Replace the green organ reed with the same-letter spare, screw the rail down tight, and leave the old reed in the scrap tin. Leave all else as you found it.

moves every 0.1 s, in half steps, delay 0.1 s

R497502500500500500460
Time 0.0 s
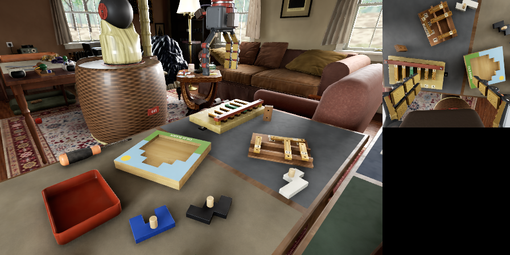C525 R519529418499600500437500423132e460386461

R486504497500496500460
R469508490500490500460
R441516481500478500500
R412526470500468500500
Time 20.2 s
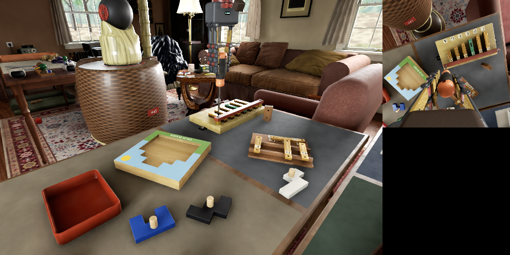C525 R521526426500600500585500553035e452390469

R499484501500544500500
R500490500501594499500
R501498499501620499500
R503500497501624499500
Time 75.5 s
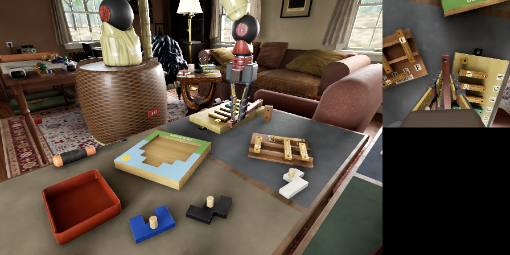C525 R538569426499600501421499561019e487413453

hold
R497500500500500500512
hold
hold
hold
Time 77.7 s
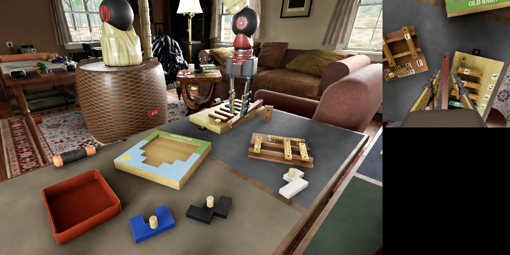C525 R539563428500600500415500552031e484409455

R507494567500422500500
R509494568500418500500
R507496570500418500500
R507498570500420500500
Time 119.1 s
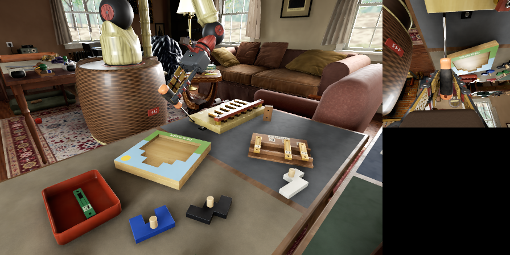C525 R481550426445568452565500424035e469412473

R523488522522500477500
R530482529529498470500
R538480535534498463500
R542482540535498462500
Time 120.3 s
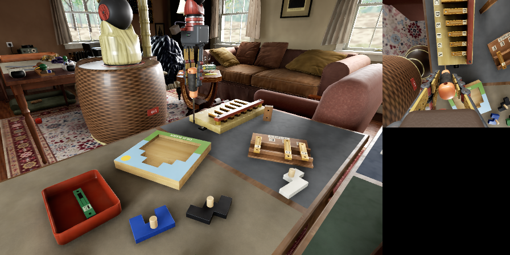C525 R500540442499600497565498424035e440393477

hold
hold
hold
hold
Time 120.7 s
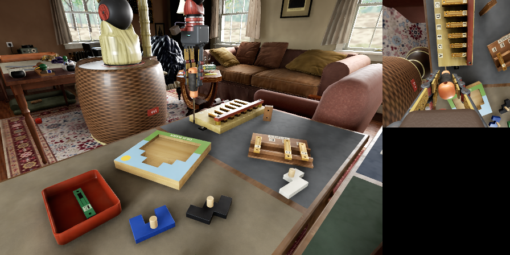C525 R500540443500600498565499424035e440393477

hold
R494502503
R493488501
R493464501
R500442500
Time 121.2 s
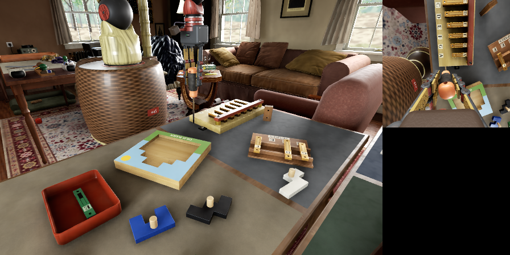C525 R500540443500600499565499424034e439393477

R501432504
R504432507
R505446506
R507464505
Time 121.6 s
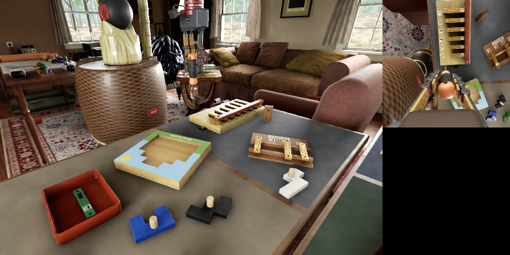C525 R501527444500600499565499424034e432389482

R501484501
hold
hold
R497500500
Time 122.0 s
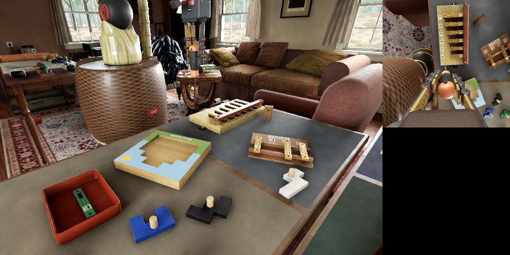C525 R502522444500600500565500424034e430388483

hold
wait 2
R496500498
hold
hold
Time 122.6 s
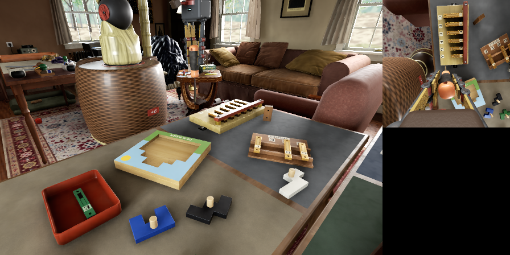C525 R502522444500600500565500424034e430388483

hold
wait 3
R503500494500486500500
R509500489500468500500
R519498479500442500500
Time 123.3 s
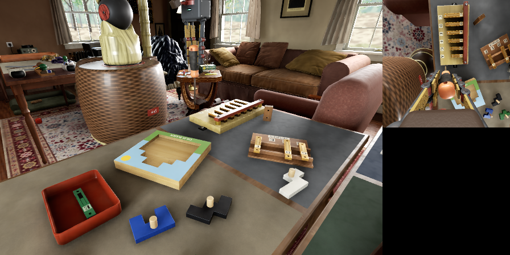C525 R502522444500600500568500426034e430388483

R529496473500422500500
R537494469499408499500
R538496467499400499500
R535496467499398499500
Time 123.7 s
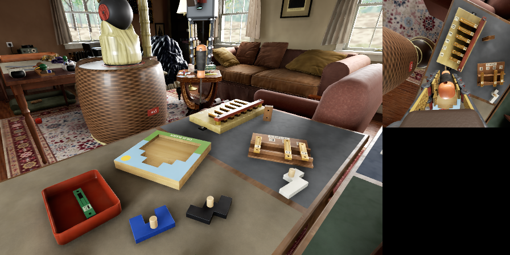C525 R508521439500600500595500469034e436388479

R534496469499400499500
R532498470499406499500
R529500473497418500500
R519504479497442500500
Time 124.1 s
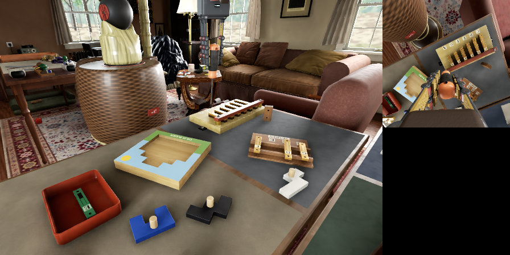C525 R516520432500600500592500539034e443389475

R509506489499464499500
R502504496
hold
R497500500500500500500
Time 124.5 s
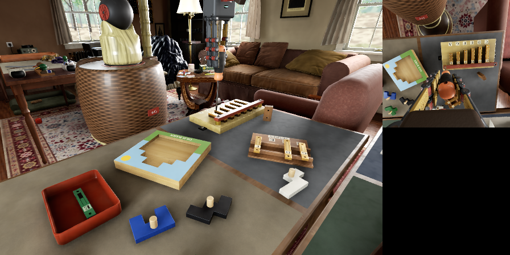C525 R519521429500600500577500564034e447390473

hold
hold
hold
hold
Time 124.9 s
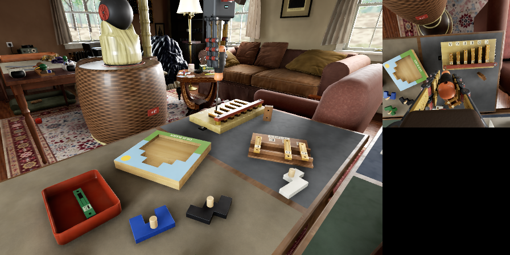C525 R519522429500600500577500564034e447390472

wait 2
R503504492500502500500
R508510485
R506516486501496499500
R502516493501488499500
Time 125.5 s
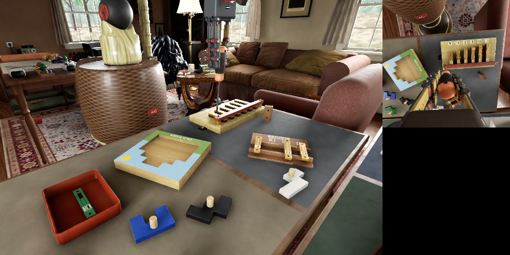C525 R520522428500600500577500564034e449391471

R496516498499488499500
R496514501499502499500
R499510501500548500500
R503506500503594500500
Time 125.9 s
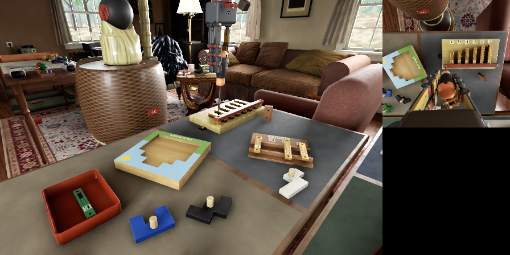C525 R521526427500600499574500567034e450391470

R504506496503618500500
R504506496503622500500
R502506496501624499500
R499506496500624497500
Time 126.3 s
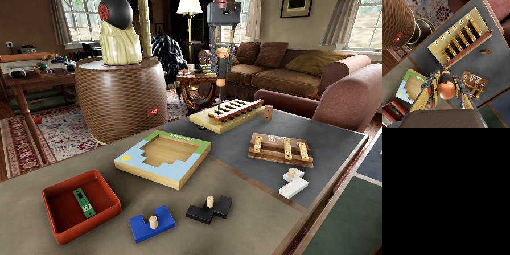C525 R522526426499600500600501499034e452392469

R497506494500624497500
R496506493501624499500
R496506493501624499500
R493506493501622499500
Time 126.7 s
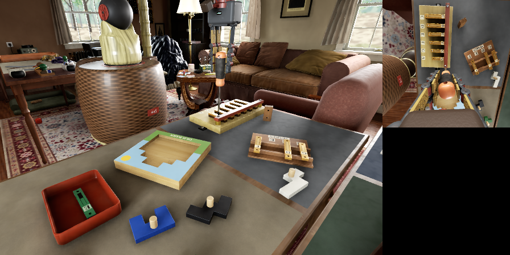C525 R522526425499600500563500423034e453392468

R492506494500622497500
R492506494500624497500
R492506497500624500500
R492506497500624500500
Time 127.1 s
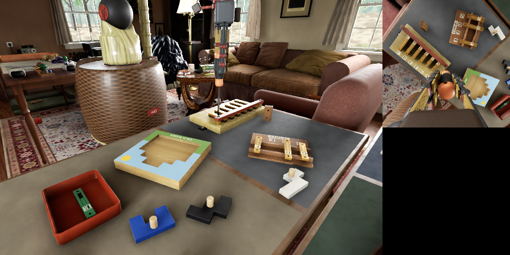C525 R521526424500600500482500402034e453392468

R489506500499624499500
R487506501499624499500
R489506502499624499500
R491506503500624500500
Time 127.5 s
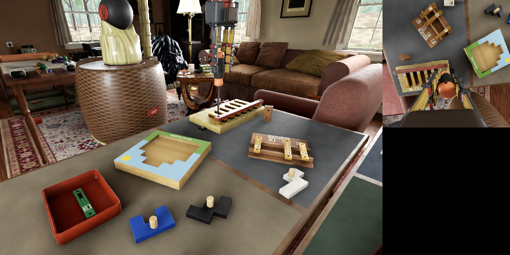C525 R520526424500600500413500451034e452391468

R491506503500624500500
R491506505500624500500
R493506507500624500500
R494506508500624500500
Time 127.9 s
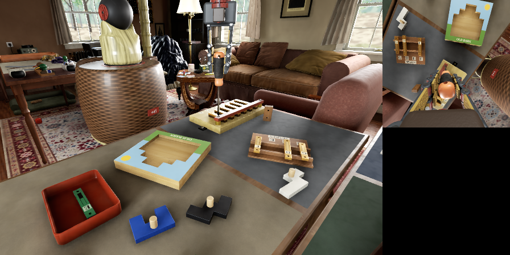C525 R519526425500600501407500536034e451391468

R495506507500624500500
R498506507500622500500
R498506507501622501500
R500504506501616501500
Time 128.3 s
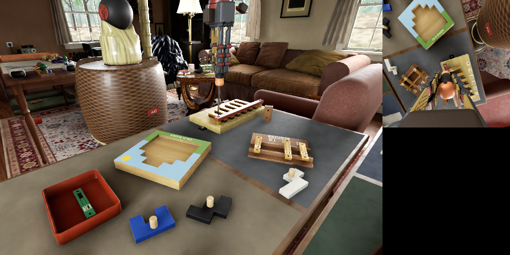C525 R519526426500600500468500595034e451390469

R498494504500578500500
R497486503500526500500
R493484498500460500500
R493490495500408500500
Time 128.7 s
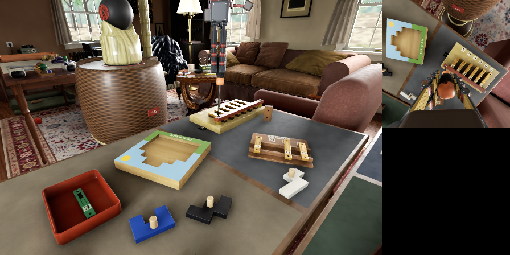C525 R520525427500600500521500598034e450390470

R492498494500380500500
R495500494500376500500
R496500493500376500500
R497500491497374500500
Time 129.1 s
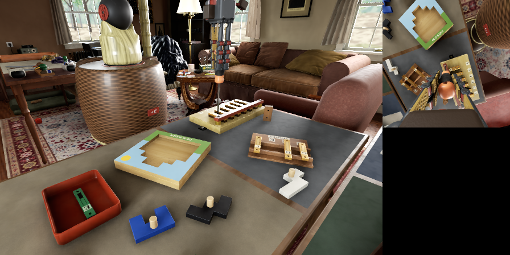C525 R519523426500600500449500586034e450389470

R499500493497374500500
R500500494500374500500
R500500494500374500500
R503500494500374500500
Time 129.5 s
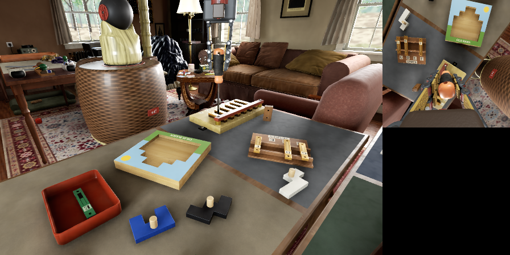C525 R519523424500600500401500513034e450389469

R504500496497376500500
R504498499497376500500
R504500502499374499500
R504500502500374500500
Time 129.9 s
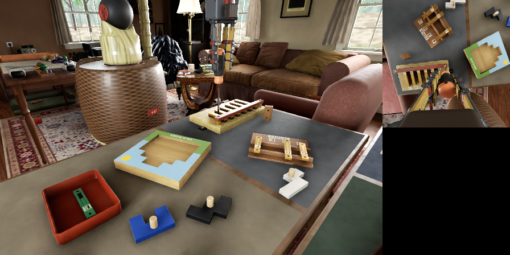C525 R521523424500600500427500431034e451389468

R504500502500374500500
R504498504500374500500
R501500507499374499500
R500500506497374500500
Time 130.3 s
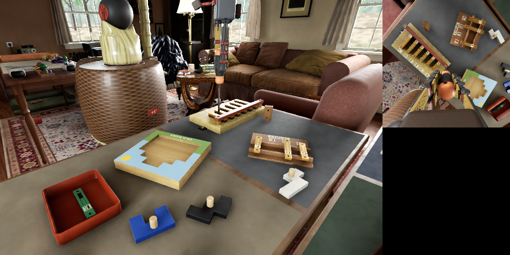C525 R522523424500600501509501400034e452389468

R498502507497376500500
R497502508499376501500
R494506508500374500500
R494506505500382500500
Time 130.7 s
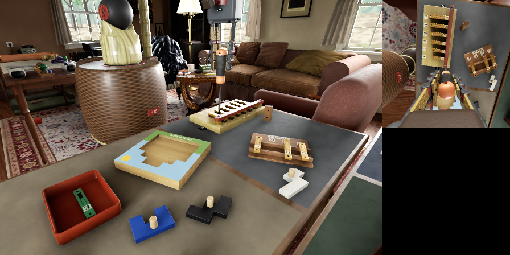C525 R522524426500600500583500445034e452389469

R494512503500424500500
R496516501500478500500
R497514497500544500500
R500506494501596499500
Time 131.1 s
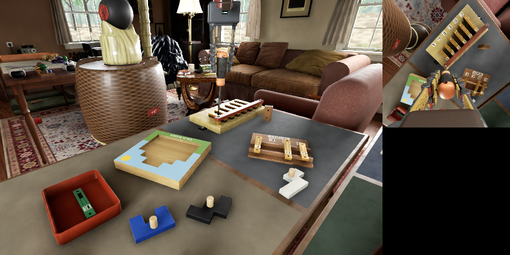C525 R522526427500600500600500496034e453390468

R499506493501622499500
R499506493501626499500
R496506493501626499500
R495506494501628499500
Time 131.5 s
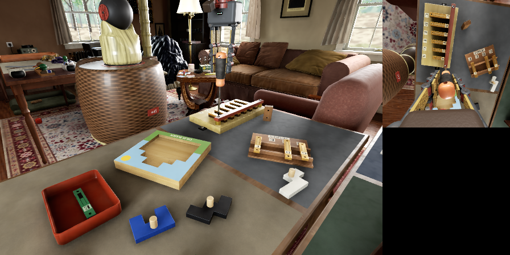C525 R522526425499600500570500429034e454390467

R492506494501628499500
R492506494501628499500
R490506495500628500500
R490506498500628500500
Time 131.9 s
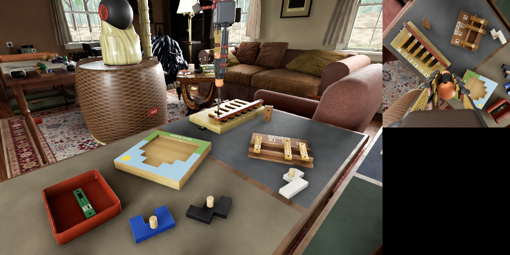C525 R522526424500600501488501401034e454390467

R489506500500626500500
R489506500500626500500
R489506502500628500500
R490506504500628500500
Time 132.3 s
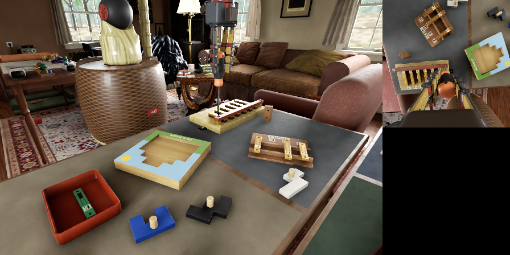C525 R520526424500600500415500447034e453389467

R490506504500626500500
R491506505500626500500
R493506507500628500500
R494506508500628500500
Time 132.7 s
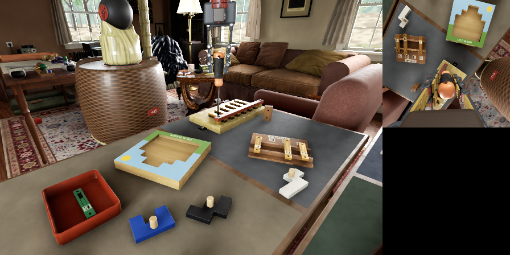C525 R519526425500600500405500532034e452389468

R495506507500628500500
R498506507503626500500
R500506506503626500500
R501506507501620501500
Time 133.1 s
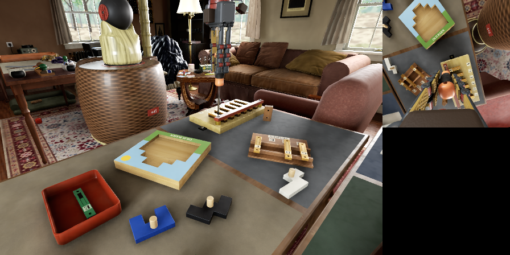C525 R519526426500600500466500594034e452388468

R500506506500578500500
R497506503500532500500
hold
hold
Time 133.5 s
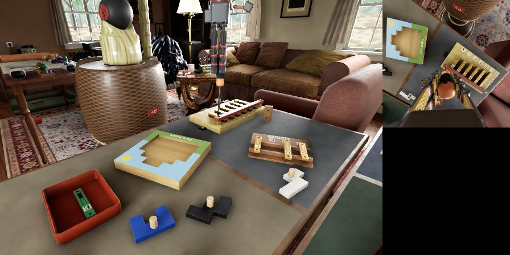C525 R520526427500600499522501598034e452388469

R494498500503504500500
R494490500501498499500
R494488500500456500500
R494490497499406501500
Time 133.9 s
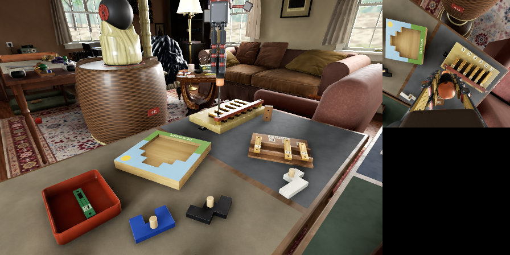C525 R520525427500600500522500598034e451388469

R492498494499380501500
R495500491500376500500
R495500491500374500500
R497498491500374500500
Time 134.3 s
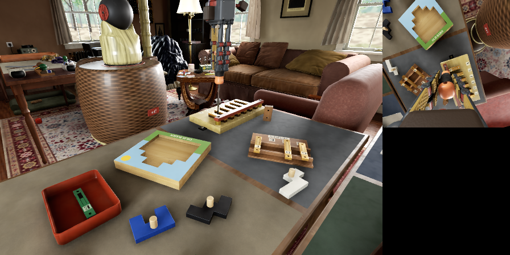C525 R519524426500600500449500586034e451388469

R499500493499374499500
R502500493499374499500
R503500494497374500500
R503498494499376501500
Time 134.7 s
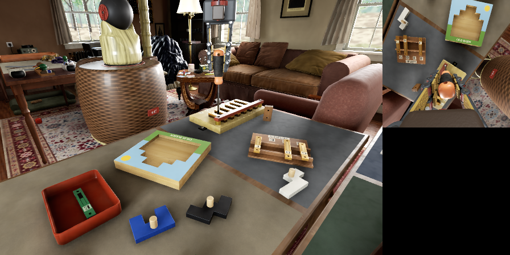C525 R519524424500600500401500513034e452388468

R503500497500376500500
R504500499500374500500
R503500500499374499500
R504500502499374499500
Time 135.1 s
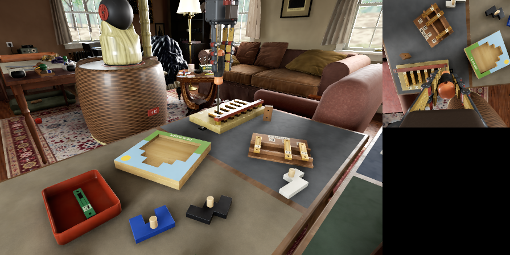C525 R520524424500600500428500431034e453388467

R504500504499374499500
R504500504499374501500
R503500506499374501500
R500500506500376500500
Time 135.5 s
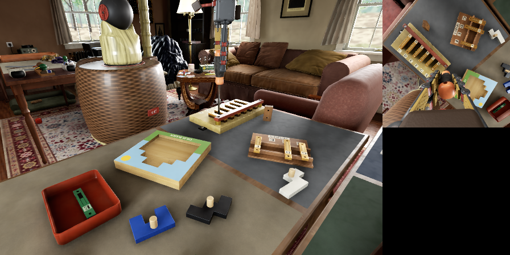C525 R522524424500600500509500400034e454388467

R498502507499376499500
R495502507499374499500
R494504508500374500500
R494506505500382500500
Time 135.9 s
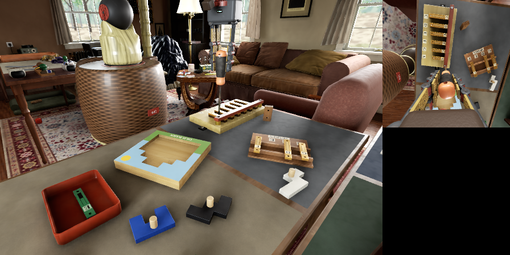C525 R522525426500600500584500445034e454388468

R496512504500424500500
R496516501500478500500
R499512499501544499500
R499510496501596499500
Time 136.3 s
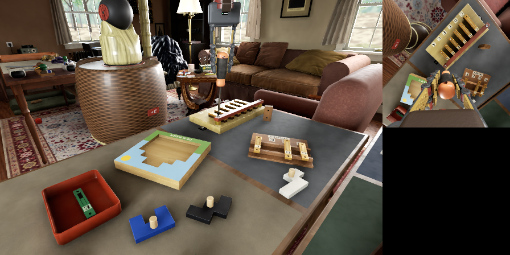C525 R522526426499600500600501497034e454388468

R500512494501622499500
R499512493501626499500
R496512493501628499500
R493510493500628497500
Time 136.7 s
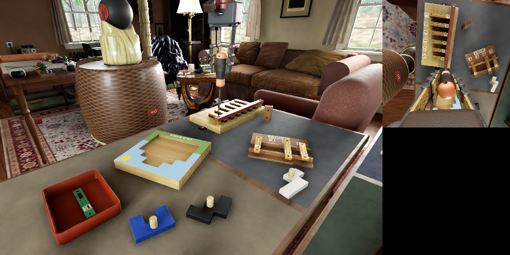C525 R523526425499600500571501429034e456389467

R492510494500628497500
R490512495500628497500
R489512497499628499500
R489512497499626499500
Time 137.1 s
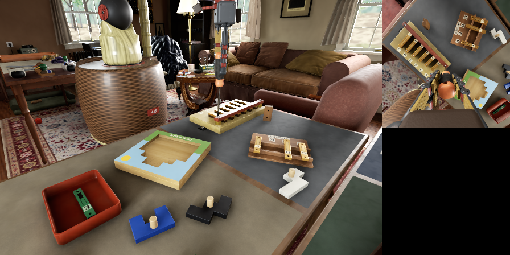C525 R522526424499600501488501401034e455389466

R489512500499626499500e494504503
R487512501500628500500
R489512502500628500500
R487512504500628500500
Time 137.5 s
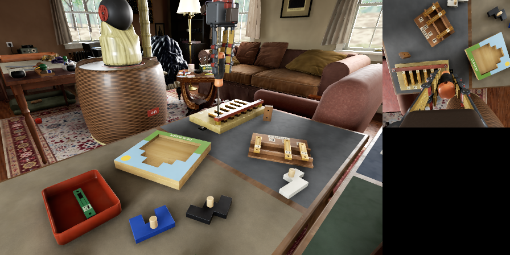C525 R521526424500600500415500447034e454389466

R488512505500628500500
R490512507500628500500
R491512508500628500500
R494512508500626500500
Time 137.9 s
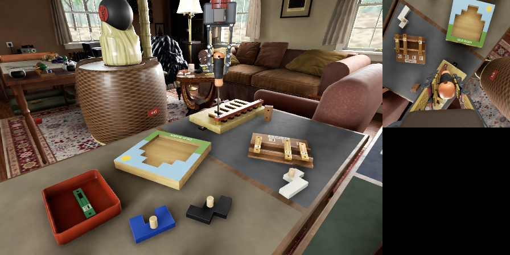C525 R519526425500600500406500533034e453388467

R497512508500626500500
R497512508500628500500
R498512507501628499500
R500510506501620499500
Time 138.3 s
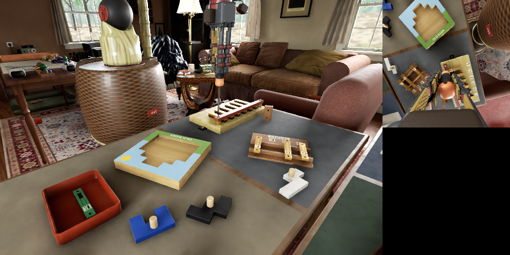C525 R519526426500600500466500594034e453388468

R498500504501580499500
R497490503500528500500
R494488500500460500500
R492490497500408500500
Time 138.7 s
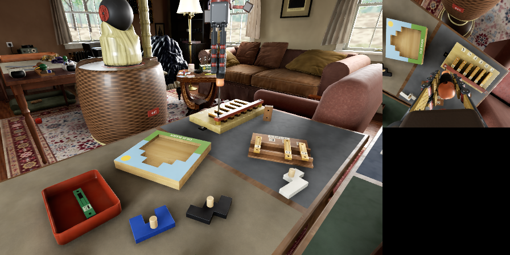C525 R520526427500600500521500598034e452388469

R492496494500382500500
R493498493500376500500
R495500491500374500500
R497502491499374501500
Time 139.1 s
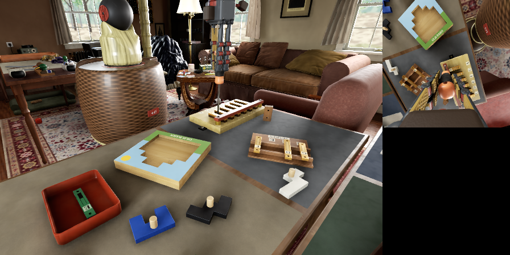C525 R519524426500600500449500586034e451387469

R499500493497374500500
R500500494499374499500
R502500496500374500500
R503500494500374500500
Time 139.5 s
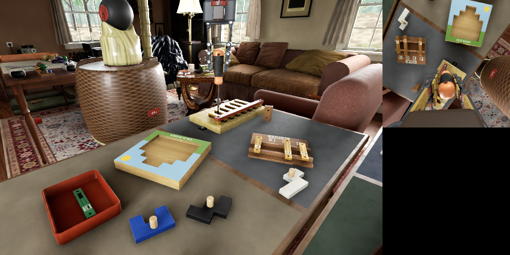C525 R519524424500600500401500513034e452387468

R504500496500374500500
R506500497499376499500
R503500500497376500500
R504500502497374500500
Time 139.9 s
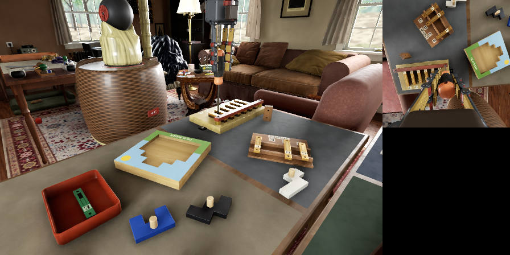C525 R521524424500600501428500431034e453388467

R504500504500374500500
R503500506500374500500
R501500504500374500500
R500500506499374499500
